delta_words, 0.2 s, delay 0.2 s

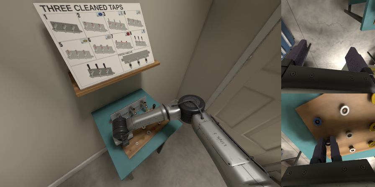R -93 588 202, 0 100 0, 87 0 49, 14. L -398 249 -10, 0 100 0, 95 0 32, 94. Base. Head -19 44. Camera 1424, 0 69 72, 100 0 0

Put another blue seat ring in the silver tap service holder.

R right 9 up 44 away 36 cw 1 tipleft 1 close 4 L right 0 B500500500
